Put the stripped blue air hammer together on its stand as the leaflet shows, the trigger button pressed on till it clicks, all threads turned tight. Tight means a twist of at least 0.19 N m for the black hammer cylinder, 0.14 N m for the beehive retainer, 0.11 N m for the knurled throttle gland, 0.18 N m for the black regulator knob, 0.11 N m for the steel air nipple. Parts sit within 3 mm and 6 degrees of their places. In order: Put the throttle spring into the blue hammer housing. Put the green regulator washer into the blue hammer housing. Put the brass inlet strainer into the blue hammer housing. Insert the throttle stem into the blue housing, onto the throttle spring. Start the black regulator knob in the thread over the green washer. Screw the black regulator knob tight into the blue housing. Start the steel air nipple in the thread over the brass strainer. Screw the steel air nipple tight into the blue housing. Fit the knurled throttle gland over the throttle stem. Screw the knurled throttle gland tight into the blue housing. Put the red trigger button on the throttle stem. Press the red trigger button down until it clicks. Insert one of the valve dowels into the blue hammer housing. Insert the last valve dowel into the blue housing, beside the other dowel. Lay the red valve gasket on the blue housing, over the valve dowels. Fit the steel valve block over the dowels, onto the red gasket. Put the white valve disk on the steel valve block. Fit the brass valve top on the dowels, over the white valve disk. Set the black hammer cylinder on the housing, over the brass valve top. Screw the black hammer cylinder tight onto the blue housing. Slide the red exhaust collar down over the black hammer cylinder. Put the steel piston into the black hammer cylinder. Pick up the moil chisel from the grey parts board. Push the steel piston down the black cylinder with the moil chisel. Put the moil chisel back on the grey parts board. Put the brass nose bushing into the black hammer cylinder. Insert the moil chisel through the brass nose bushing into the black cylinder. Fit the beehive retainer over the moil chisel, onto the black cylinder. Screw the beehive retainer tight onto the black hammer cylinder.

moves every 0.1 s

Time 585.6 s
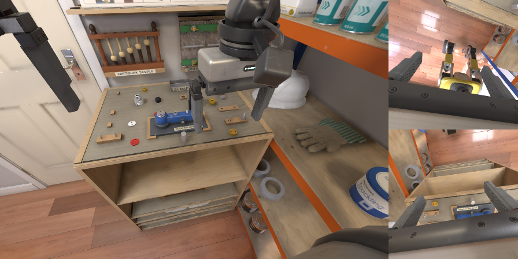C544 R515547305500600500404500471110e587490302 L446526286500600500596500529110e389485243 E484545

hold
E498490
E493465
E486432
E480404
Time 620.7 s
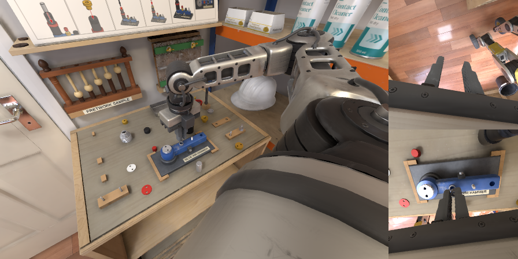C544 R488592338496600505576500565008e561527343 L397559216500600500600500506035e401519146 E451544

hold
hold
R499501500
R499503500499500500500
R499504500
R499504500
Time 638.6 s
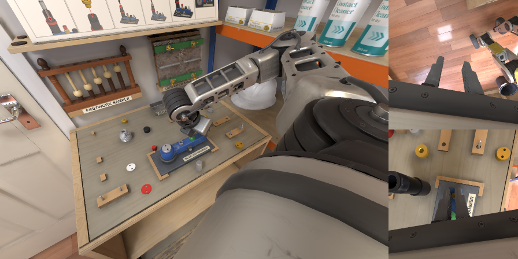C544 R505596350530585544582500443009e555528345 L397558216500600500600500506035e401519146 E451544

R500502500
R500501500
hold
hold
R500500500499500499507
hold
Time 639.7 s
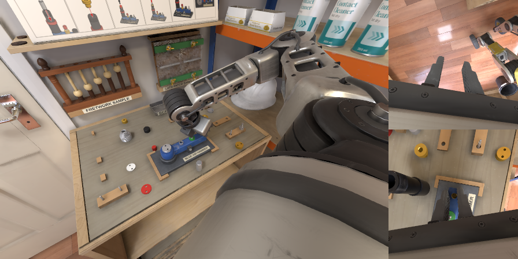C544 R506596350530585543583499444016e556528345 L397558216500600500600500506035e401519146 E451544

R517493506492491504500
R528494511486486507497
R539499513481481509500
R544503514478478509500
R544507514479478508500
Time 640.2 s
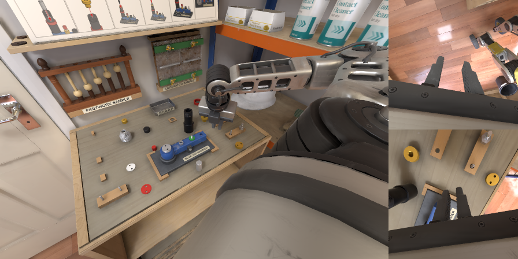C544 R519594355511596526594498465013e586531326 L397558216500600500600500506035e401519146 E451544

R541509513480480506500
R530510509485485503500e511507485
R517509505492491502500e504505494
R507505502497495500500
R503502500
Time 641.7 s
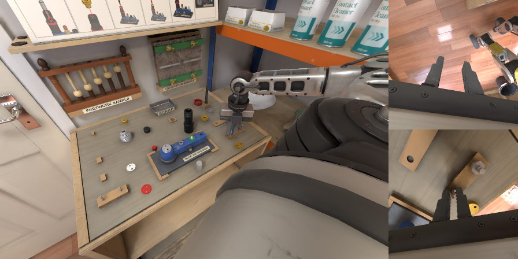C544 R536608360500600500600500492013e592532320 L397558216500600500600500506035e401519146 E451544

hold
R500500500500500500488
hold
hold
hold
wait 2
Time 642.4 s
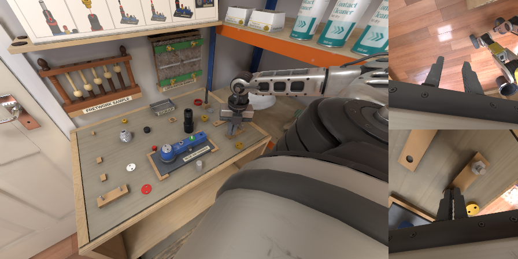C544 R536609360500600500600500492005e592532320 L397558216500600500600500506035e401519146 E451544

R500495500
R499489500
R496482498500499500500
R492476496500498500500
R483472492500496500500
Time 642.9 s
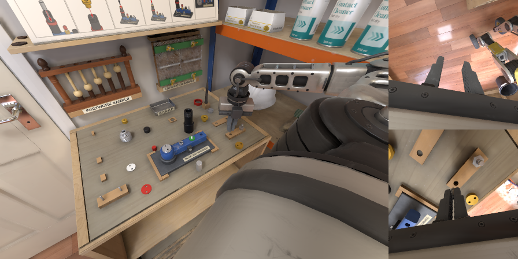C544 R534601359500600500600500494005e592532319 L397558216500600500600500506035e401519146 E451544

R473472487500494500500
R463475483500492500500
R458479481499490500500
R455484479499489500500
R454488479500489500500
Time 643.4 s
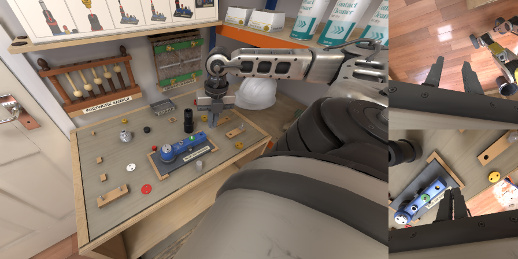C544 R511588349500600500599500512005e583529329 L397558216500600500600500506035e401519146 E451544

R453492479500489500500
R454497479500489501500
R459503480500490501500e462489522 Le500501500
R465507483500492501500
R477508490500495500500
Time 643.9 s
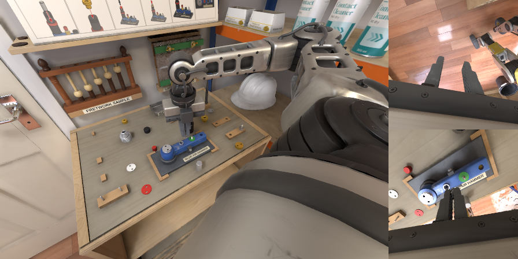C543 R490589338500600500596500530005e563525342 L397558216500600500600500506035e401520146 E451544

R488508495499497500500
R496505498
hold
R500500500
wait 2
R500501500
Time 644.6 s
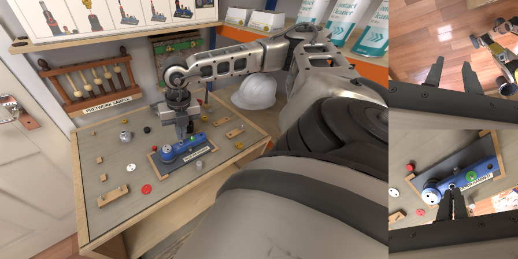C544 R488590338500600500595500531005e559525344 L397558216500600500600500506035e401520146 E451544

R499503500
R498505501
R498505501
R499505500
R500505500
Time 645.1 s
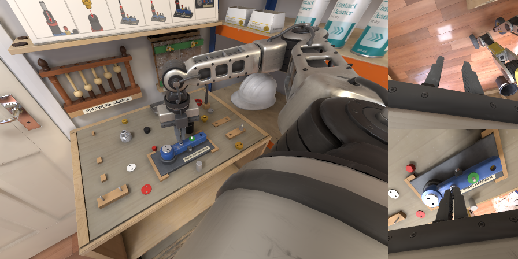C544 R487592338500600500595500531005e558525344 L397558216500600500600500506035e401520146 E451544

R500506500
R500506500
R500505500
R500505500
R500504500
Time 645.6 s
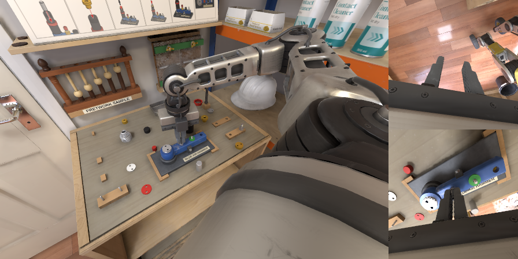C544 R487596338500600500595500531005e557526344 L397558216500600500600500506035e401520146 E451544

hold
hold
R500501500500500500510
R500501500500500500507
hold
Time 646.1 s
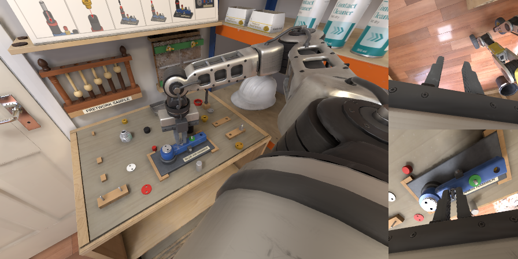C544 R487596338500600500595500531012e557526344 L397558216500600500600500506035e401520146 E451544

hold
R500499500
R500494500
R500487500
R500477501
R498469502500498500508
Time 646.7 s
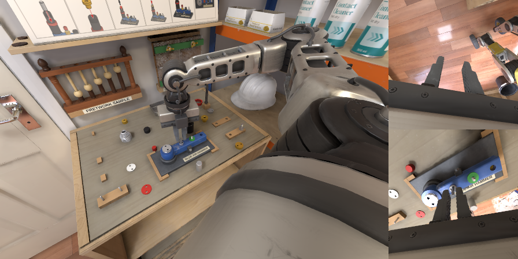C544 R487591338500600500595500531012e558525344 L397558216500600500600500506035e401520146 E451544

R490469507500490500500
R480475514500481500509
R469488523500471500500e468491508
R461501530500463500506e461491508
R458513532500459500500
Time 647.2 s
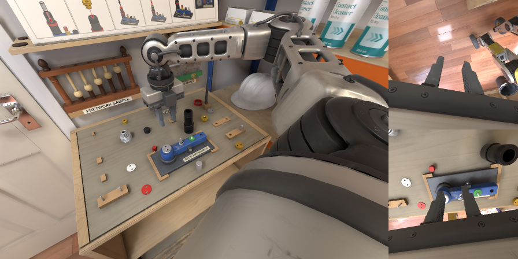C543 R474581347500600500574500567032e546520347 L397558216500600500600500506035e401520146 E451544

R457520532500459500504
R459528531501460501500
R462533530501463501500
R467536526501468501500
R473535521500473501500
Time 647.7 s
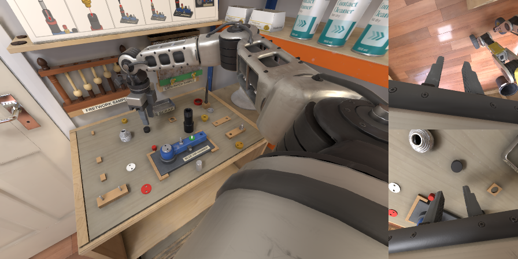C544 R453595363500600499513500599036e522526347 L397557216500600500600500506035e401520146 E451544

R483527514501482500500
R491518507501491500500
R497510503
R499504501500499501500
hold
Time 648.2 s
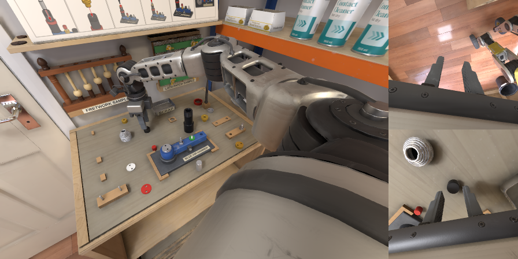C544 R448603367500600500495500600036e514531346 L397558216500600500600500506035e401520146 E451544

R501500500
hold
hold
R500505500
R499510500
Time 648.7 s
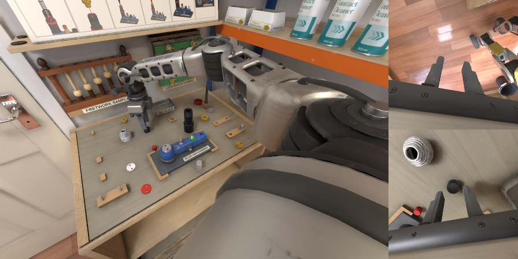C544 R448604367500600500495500600036e515531346 L397558216500600500600500506035e401520146 E451544

R499515500
R499516500501500500500
R500513500
R500507501
hold
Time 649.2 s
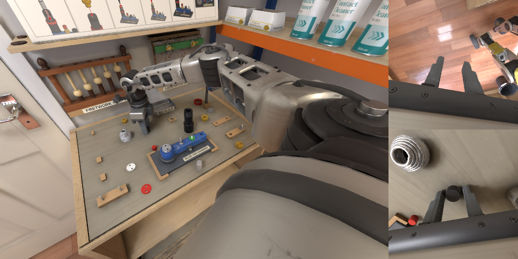C544 R448611367500600500495500600036e513534345 L397558216500600500600500506035e401520146 E451544

R500501500
R500500499500500500479
hold
hold
hold
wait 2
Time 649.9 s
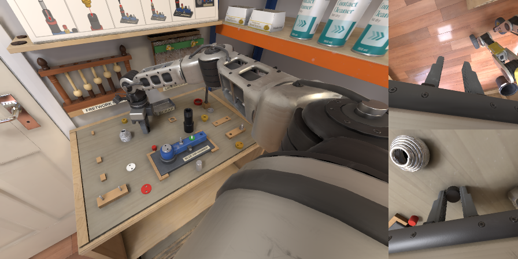C544 R448611367500600500495500600026e513534345 L397558216500600500600500506035e401520146 E451544

R502496500500499500500
R506491498500496500500
R515484493500487500500
R526480487500478500500
R537479482499469500500
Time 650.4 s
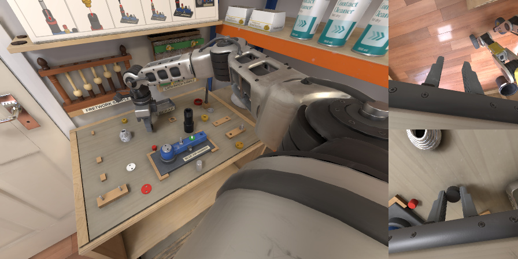C544 R454605364500600501476499597026e522531347 L397558216500600500600500506035e401520146 E451544

R544480478499463499500e550486504
R548481476500460499500e551487499
R549482476500458499500
R549483476499458499500
R548483477499459499500
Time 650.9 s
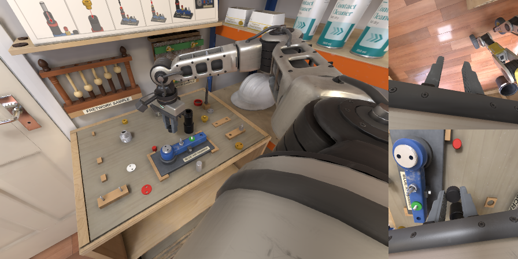C544 R480595352500600501417499555026e551526346 L397559216500600500600500506035e401520146 E451544

R543487479499463499500
R537492482499468499500
R525498488499478500500
R513502493500489500500
R505502497500496499500
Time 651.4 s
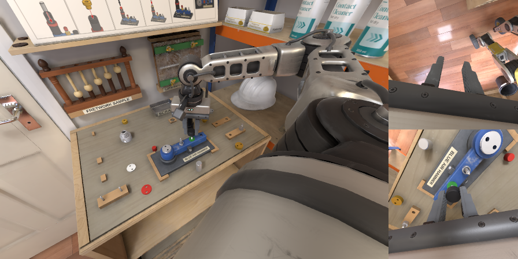C544 R496592344500600500400499509026e568527340 L397558216500600500600500507035e401520146 E451544

hold
hold
R500501500
R500502500
R499504500
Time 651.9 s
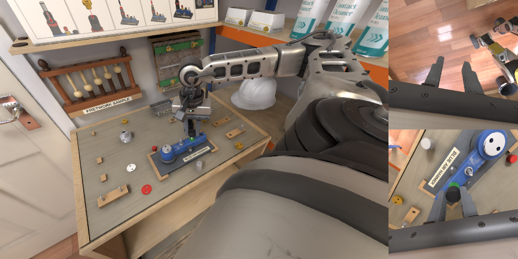C544 R497592344500600500400500508026e568527340 L397558216500600500600500506035e401520146 E451544

R499505500
R500505500500500501500
R500505500
R500505500
R500504500
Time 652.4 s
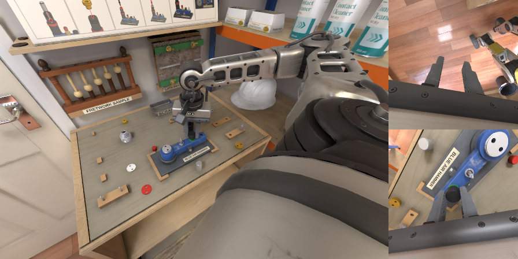C544 R496595344499600500400499508026e568528340 L397558216500600500600500506035e401520146 E451544

R500504500
R500504500
R500500500
hold
hold
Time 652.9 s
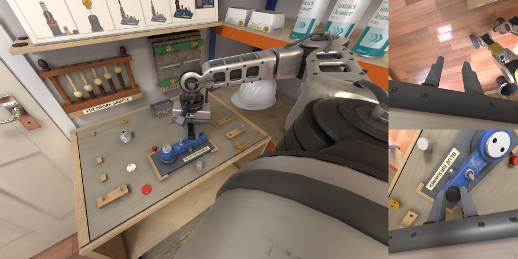C544 R496596343500600500400500508026e568528340 L397559216500600500600500506035e401520146 E451544

hold
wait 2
R500500500500504500500
R500500500500523500500
R500500500500545500500
R499500500500555500500
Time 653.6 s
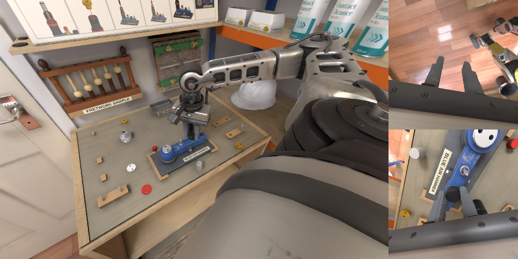C544 R496596343500600500409500541026e568528340 L397558216500600500600500506035e401520146 E451544

R499500500500557500500
R500500500500557500500
R500500500500557500500
R500500501500557500500
R500500501500557500500e499498501
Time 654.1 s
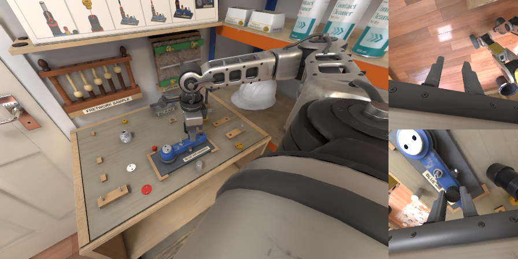C544 R496596344500600500493500600026e567529340 L397558216500600500600500506035e401520146 E451544

R500500500500557500500
R500500500500557500500
R500500500500557500500
R500500500500557500500
R500500500500557500500
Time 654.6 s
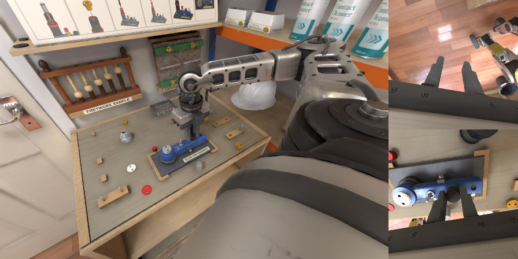C544 R496597344501600500584499554026e567529340 L397559216500600500600500506035e401520146 E451544

R500500500500558500500e500497500 Le501500500
R500500500500558500500
R500500500500557500500
R500500500500557500500
R500500500500557500500
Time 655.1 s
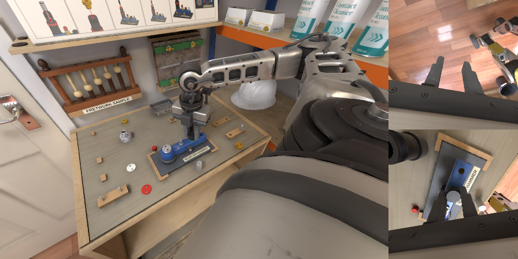C544 R496596344501600500588499452026e567528340 L397558216500600500600500507035e401519146 E451544

R500500500500557500500
R500500500500553500500
R500500500500534500500
hold
hold
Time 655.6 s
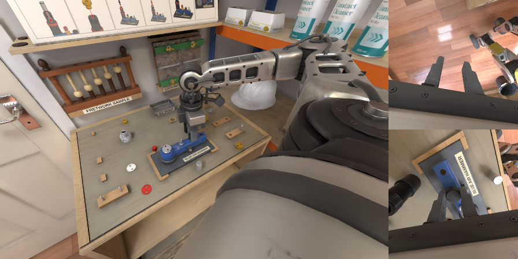C544 R497596344500600499533499406026e568529340 L397558216500600500600500506035e401519146 E451544

hold
R500500501500500500510
R500500501500500500507
hold
hold
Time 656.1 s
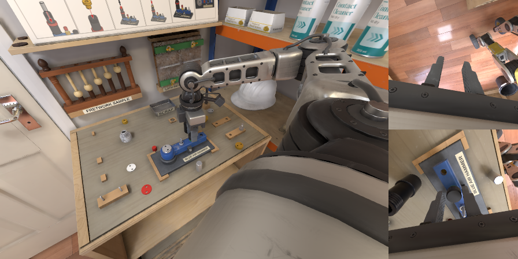C544 R497596344500600499533499406033e568529340 L397558216500600500600500506035e401519146 E451544

R500500499500487500500
R499500500500464500500
R499501500500448500500e499498501
R500501500500443500500
R500500500500443500500
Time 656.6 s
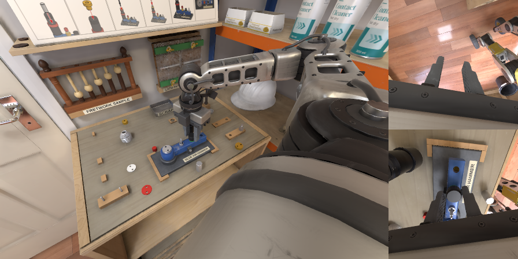C544 R496597344500600500585499447033e567529340 L397559216500600500600500506035e401519146 E451544

R500500500500443500500
R500500500500442500500
R500500500500442500500
R500500500500442501500e501497501
R500500500500442501500 Le499504501
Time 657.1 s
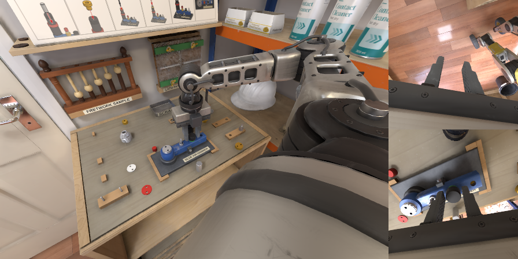C544 R496597344500600500586500550033e567529340 L397559216500600500600500506035e401519146 E451544

R500499500500442500500
R500500500500443500500
R500500500500443500500e500497501
R500500500500442500500
R500500500500442500500
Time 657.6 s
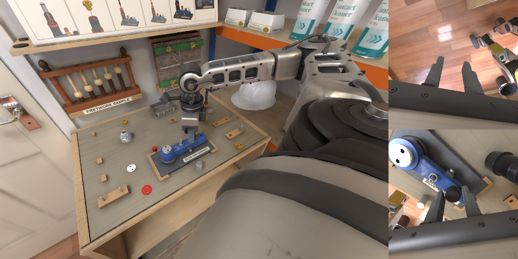C543 R496597344500600500496500600033e567529340 L397559216500600500600500506035e401520146 E451544

R500501500500442500500
R500500500500442500500
R500499500500443500500
R500500500500443500500
R500500500500442500500e500497500 Le501500500
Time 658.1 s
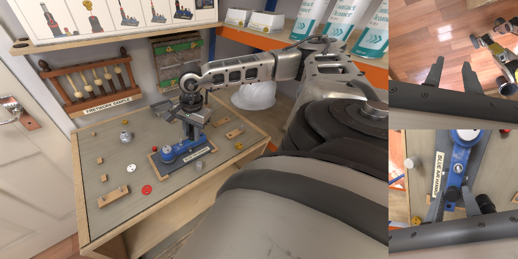C544 R496597344500600500410500543033e567529340 L397559216500600500600500506035e401520146 E451544

R500500500500442500500
R500499500500442500500
R501500500500442500500
R500501500500443500500
R500500500500443500500
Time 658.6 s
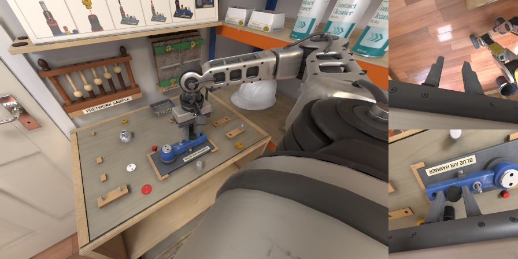C544 R496596344500600500420500440033e568528340 L397558216500600500600500507035e401519146 E451544

R500500500500442500500
R500500500500455500500
R500500500500478500500e499497502
R500500500500494500482
R500500500500500500500
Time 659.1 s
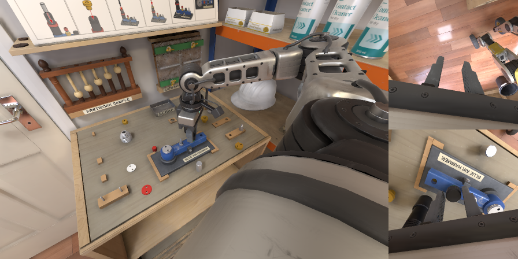C544 R496597344500600500471500404031e568528340 L397559216500600500600500506035e401519146 E451544

hold
hold
R500500500500513500500
R500500500500536500500
R500500500500552500500
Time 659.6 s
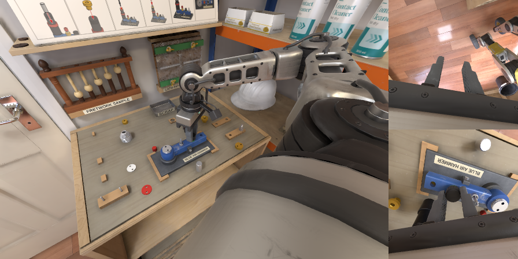C544 R496597344500600500456500410026e568529340 L397559216500600500600500506035e401519146 E451544

R500500500500557500500
R500500500500558500500
R500500500500558500500
R500500500500558500500
R500500500500558500500e499497501 Le500501500
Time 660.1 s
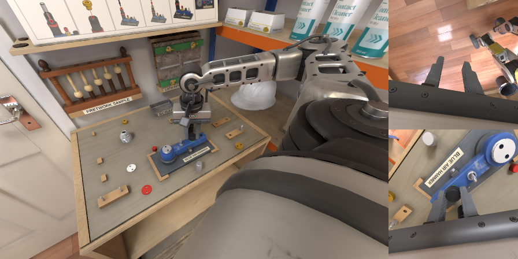C544 R496597344500600500400500506026e568529340 L397559216500600500600500506035e401519146 E451544

R500500500500558500500
R500500500500558500500
R500500500500558500500
R500500500500558500500
R499500500500558500500
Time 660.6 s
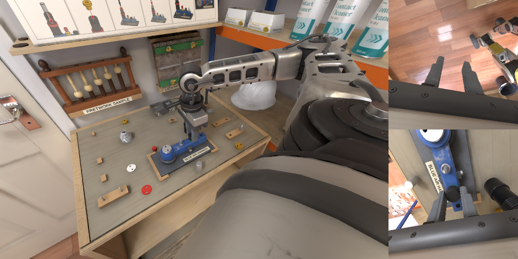C544 R496597344500600501449500586026e567529340 L397559216500600500600500506035e401520146 E451544

R499500500500558500500
R499500500500558501500
R500501501500558501500e500498501
R500501501500558500500
R500501501500558500500
